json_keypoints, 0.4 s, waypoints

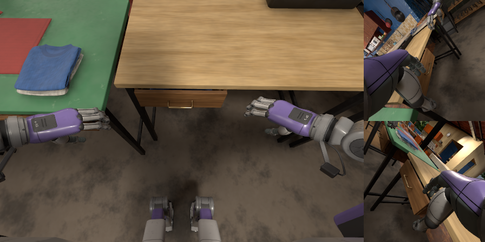R 343 -232 841, 29 20 -93, 56 75 34, 70, tips 14 4 124, 21 89 126, 4 89 125, -13 90 122. L 301 248 862, 21 -22 -95, -40 87 -29, 70, tips 15 -4 124, 21 -90 126, 4 -89 125, -12 -90 122. Base. Head 0 66. Camera 148 0 1285, 41 0 -91, 0 -100 0
{"right": {"points": [307.9, -256.7, 953.4, 317.5, -266.0, 825.9, 368.4, -198.4, 856.6], "thumb": [14.5, 4.0, 124.0], "index": [21.4, 89.1, 125.5], "middle": [3.7, 89.0, 124.9], "ring": [-12.8, 90.0, 121.7]}, "left": {"points": [275.0, 274.2, 976.3, 282.7, 287.1, 849.0, 318.4, 208.6, 875.1], "thumb": [14.7, -4.3, 124.1], "index": [21.0, -89.5, 125.7], "middle": [3.7, -89.4, 125.3], "ring": [-12.3, -90.1, 122.0]}, "base": [0.0, 0.0, 0.000], "head": [0.001, 1.151]}

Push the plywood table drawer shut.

{"done": true}
